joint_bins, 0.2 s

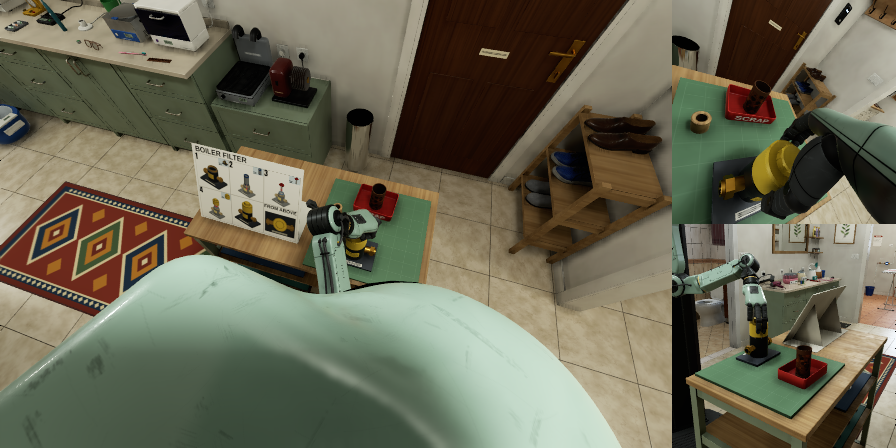R joints -50 -2 115 -34 -97 59, 426 252 1014, -1 -1 -100, 95 -30 -1, 84, tips 20 4 149, 31 107 150, 8 108 150, -13 49 77. Torso joints 837. Camera 80 43 1800, 37 32 -87, 65 -76 0

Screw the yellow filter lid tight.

142 116 141 155 160 73 186 128 128 128 128 128 128 128 128 128 128 128 128 128
